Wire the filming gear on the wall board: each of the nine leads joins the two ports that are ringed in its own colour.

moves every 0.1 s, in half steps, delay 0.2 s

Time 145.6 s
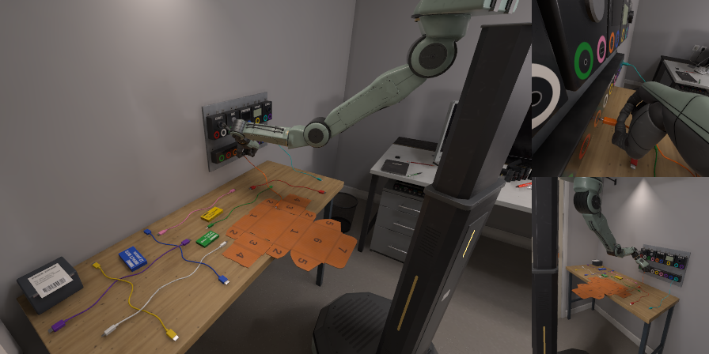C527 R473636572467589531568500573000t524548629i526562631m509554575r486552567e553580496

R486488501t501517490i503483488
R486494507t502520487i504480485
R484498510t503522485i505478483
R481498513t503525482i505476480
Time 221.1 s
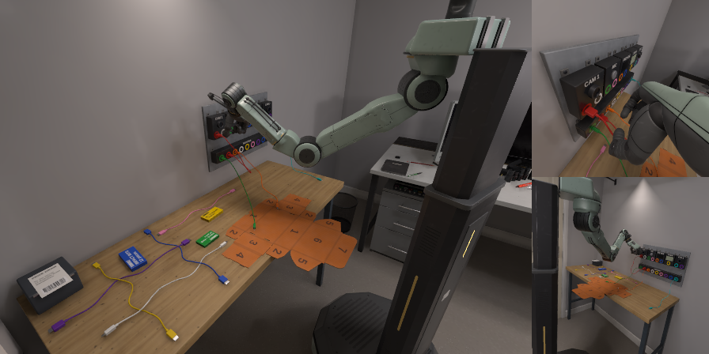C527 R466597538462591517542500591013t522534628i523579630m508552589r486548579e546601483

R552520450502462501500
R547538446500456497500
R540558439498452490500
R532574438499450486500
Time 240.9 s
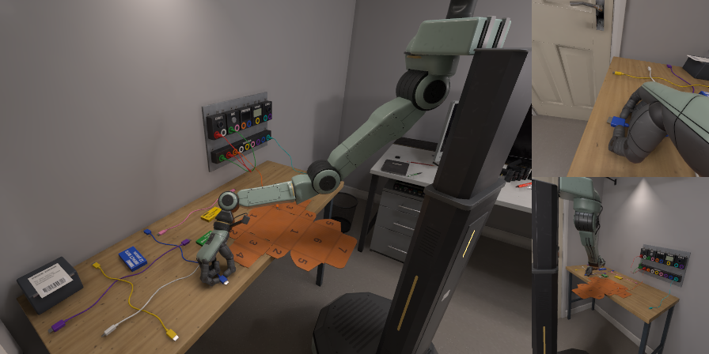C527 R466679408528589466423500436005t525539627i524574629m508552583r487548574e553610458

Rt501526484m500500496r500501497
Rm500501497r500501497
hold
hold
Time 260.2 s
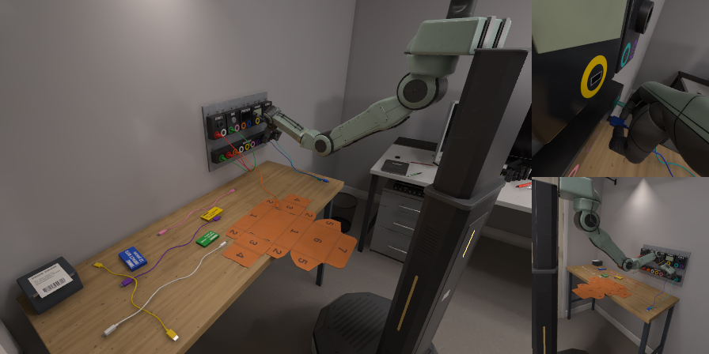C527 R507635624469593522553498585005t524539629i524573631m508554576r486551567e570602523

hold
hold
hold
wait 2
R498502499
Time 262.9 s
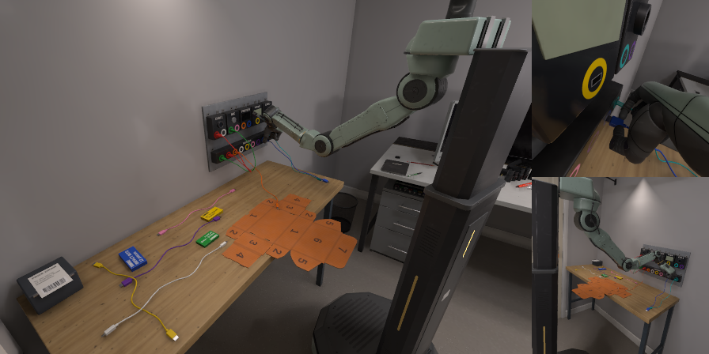C527 R507635624469592522555498584005t524539629i526573631m508554575r486551567e570602522

R493500496t504520489i502480488
R494498498t505523487i504478486
R495498503t505526485i506476484
Rt505529483i505473482
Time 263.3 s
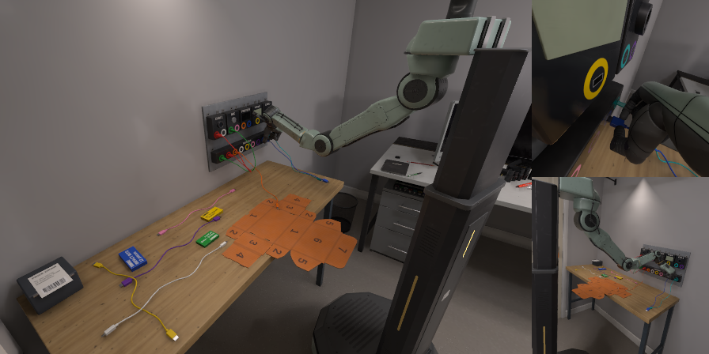C527 R507635624469592523555498584005t523539628i524573631m508554575r486551567e569602522

R495498503t506530481i506472480
hold
hold
hold
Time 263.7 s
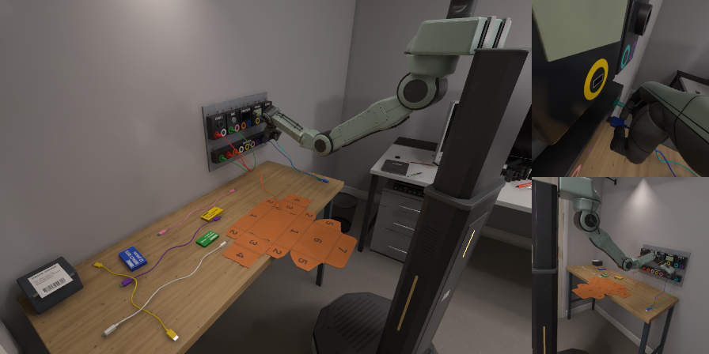C527 R507634624469592523555498584005t523539629i524573631m508554575r486551567e569601523

hold
hold
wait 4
R498500499
R504502493
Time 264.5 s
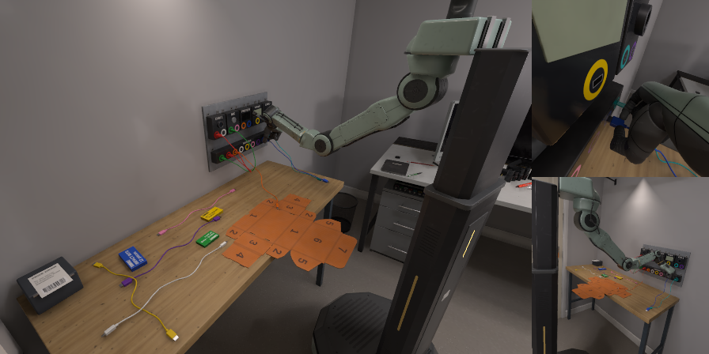C527 R507634624469592523555498584005t523539629i524573631m508554575r486551567e569601523

R510502488
R519502484t504529482i506474482
R522500484t503525485i505477485m500501499r500501499
R517500486t502521488i504481488m500501497r500501498
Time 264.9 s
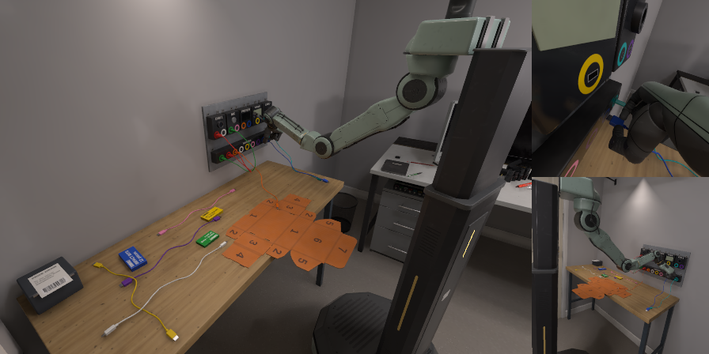C527 R509635622469592523554498584005t525539629i524572631m508554575r486551567e571605520

R509500492t502517491i503484491
Rt501514493i502487493m500500499
Rm500500502r500500501
hold
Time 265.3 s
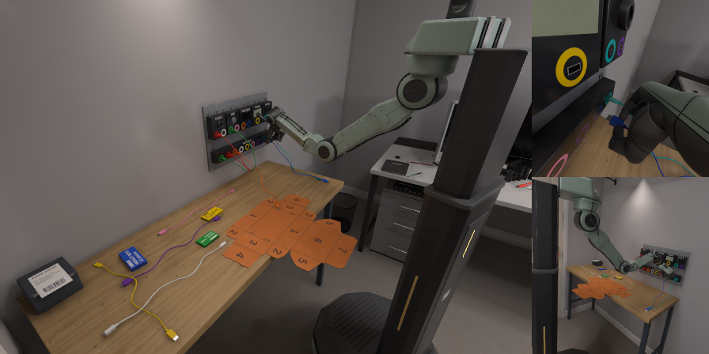C527 R511635620469592523555498584006t525539629i524572631m508555573r486552566e573607519

hold
hold
hold
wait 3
R501482493502504504500
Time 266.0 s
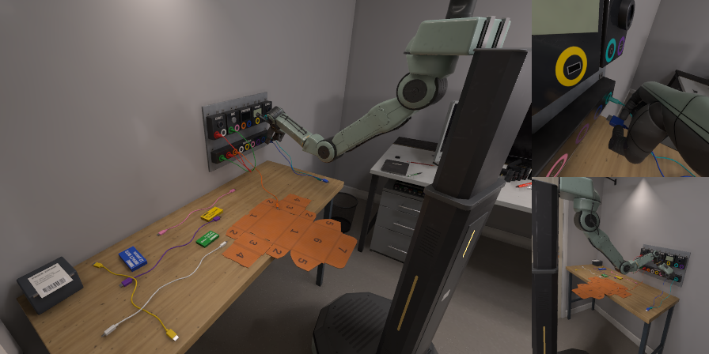C527 R511635620469592523555498584006t525539629i524572631m508555575r486552567e573607519

R500470484503506508500
R498494475504500511500
R495530469503492508500t501518491i503484491m500499501r500499501
R494564473502486504500t502521489i504481489
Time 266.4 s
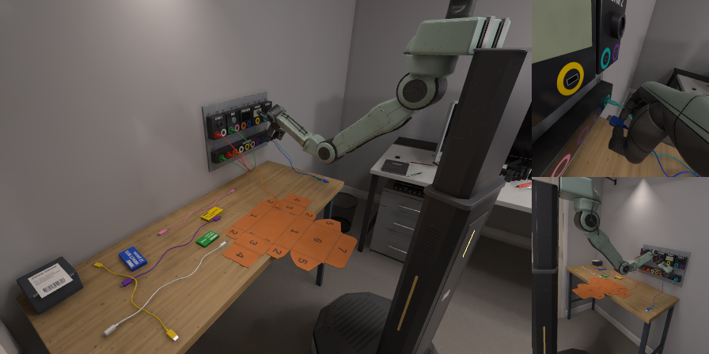C527 R511632617464590525556499583006t525539629i524572631m508555575r486552567e574610517

R493584478499482502500t501517491i503485491r500500499
R493592481500480500500t501515493i503487493r500500499
R490590484500482500500t501518491i503484491
R484582488500486500500t501521489i504481489r500500501
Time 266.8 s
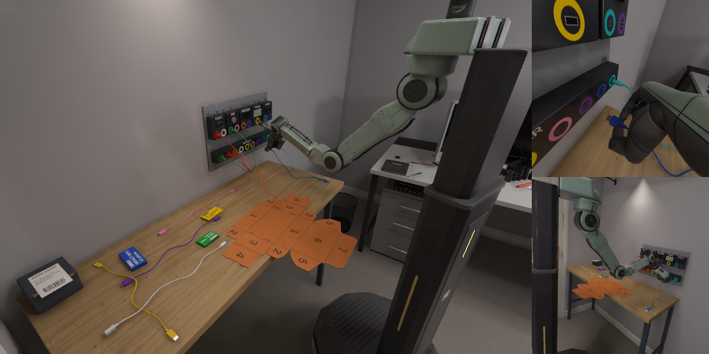C527 R509649611460589520545500589005t525539629i524572630m508554576r486552566e580618510

R476572497500488500500t502524487i505479487
R468558507t502526484i505476484
R463546513t503529482i506474482
R464534514t503530481i507473481
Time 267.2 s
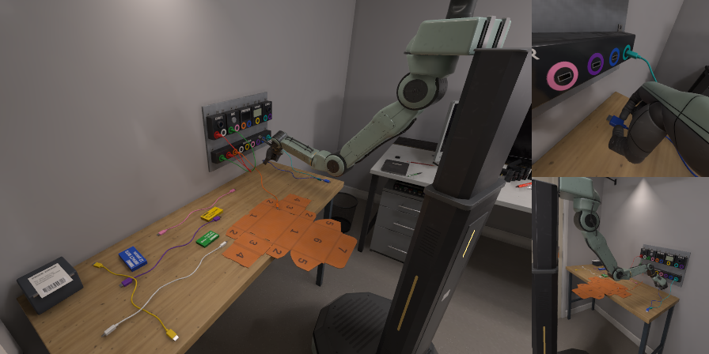C527 R504665610459590516537500593005t525539629i524572631m508554576r486552567e580618510

R472526510i506473481
R485522505
R496520502
R499520502502498501500t502529482i506474482
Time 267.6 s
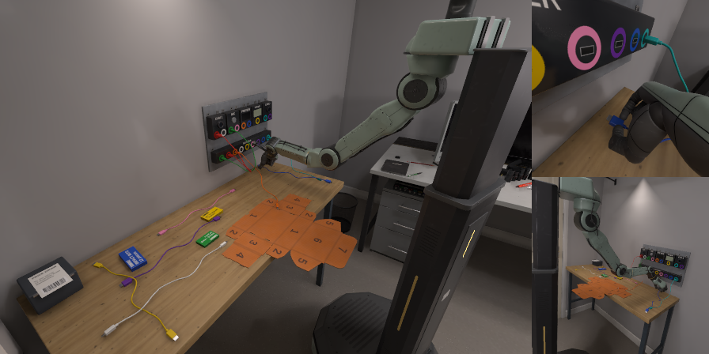C527 R498672612459590517537500593005t526539629i524572630m508554576r486552567e575613513

R500522500t501525485i505477485m500501498r500501499
R501522498500500500500t501521488i504481488m500501497r500501497
R500520500t500517491i503484491
R500512500t500514493i502487493m500500499r500500499
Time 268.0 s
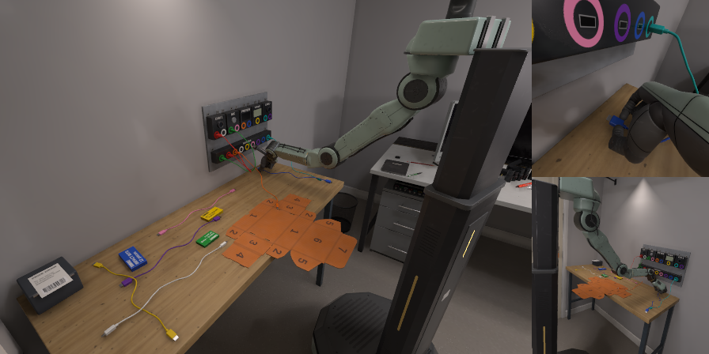C527 R498677612459590517536500593005t525539629i524572631m508555574r486553566e575612514

Rm500500501r500500501
hold
hold
Rm500499502r500499501
Rt500513494i502488494
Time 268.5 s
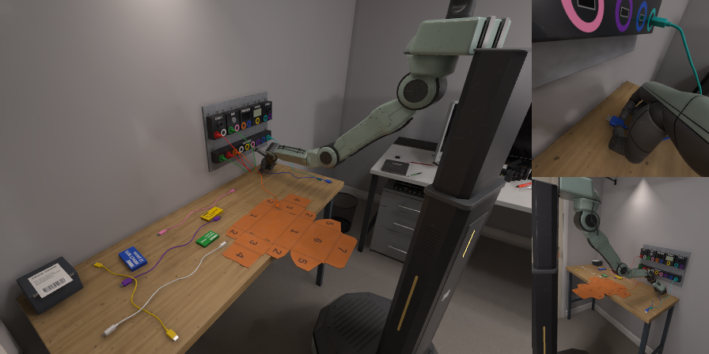C527 R498678612459590517537500593005t525539629i524572631m508554575r486552567e574612514

Rt500506497i501494497m500500501r500500501
Rt500499500i500499500m500501499r500501499
Ri500501500r500501499
Rt500499500
Ri500501500
Rt500498500i500502500r500500501
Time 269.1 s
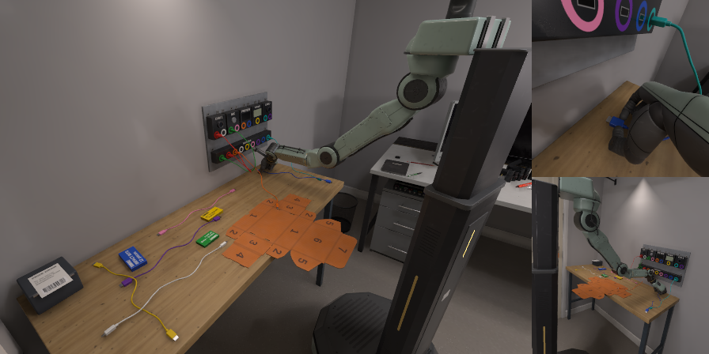C527 R498678612459590517537500593008t525537629i524573631m508555574r486553566e574612514

Rt500494500i499507500m500499503r500499503
Rt499492501i499508499m500498508r500497507
Rt498496500i499505500m500498509r500497508
Rt498500500m500500507r500497508
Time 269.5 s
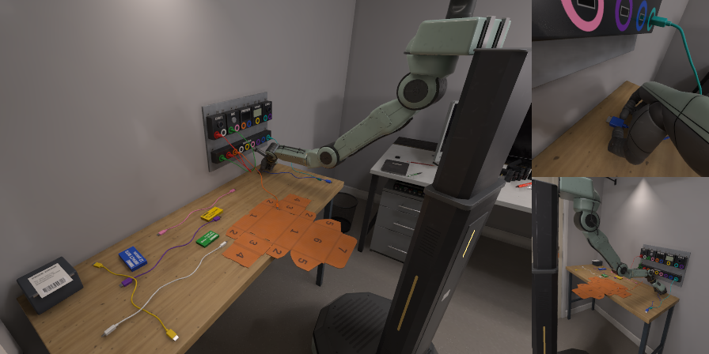C527 R498678612459590517537500593014t525533629i523578631m508554576r486552568e574612514

R504486498m500500507r500499506
R511470496m500499506r500499504
R523468491r500500503
R533476486
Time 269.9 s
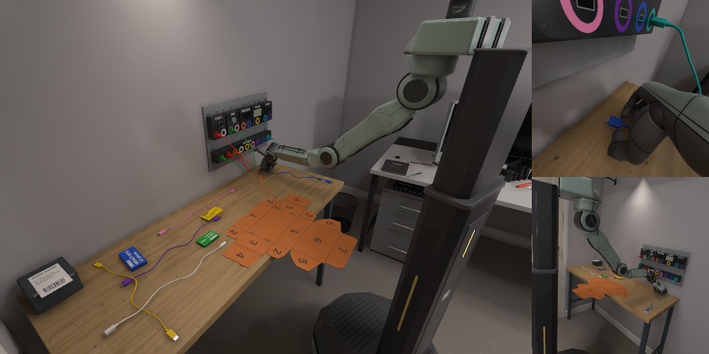C527 R499676612459590517537500593017t523532629i523581631m508553586r486548578e576614513

R526488488
hold
hold
R499500502
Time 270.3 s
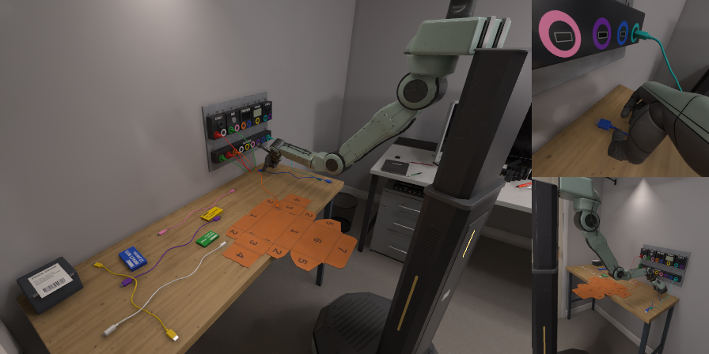C527 R504672610459589517537499593016t523532629i523581631m508552589r486548580e581618509

hold
hold
R481508507500512500500
R463518513500522500500
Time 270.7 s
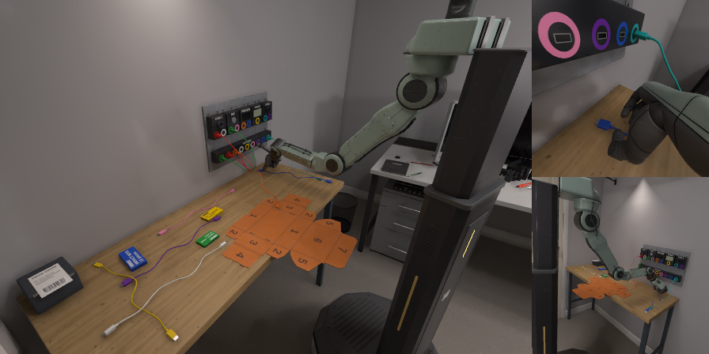C527 R504672610459590517537500593016t523532629i523581631m508552589r486548580e581618509

R460522513500520500500
R471526509500514500500
R486524504500508500500
R497524500
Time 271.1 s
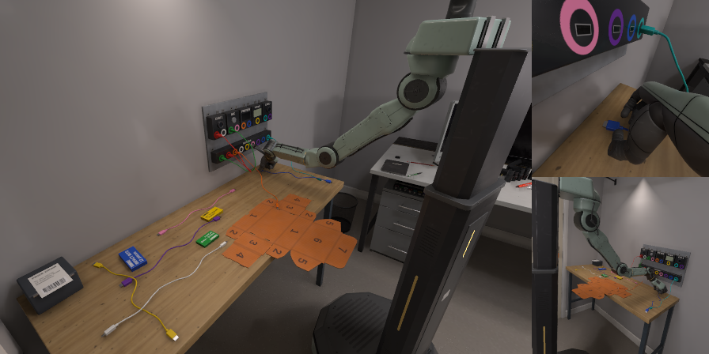C527 R497676613461589522548500588016t523532629i523581631m508552589r486548580e569607515

R501516498
Rt499500500
R503512500
hold
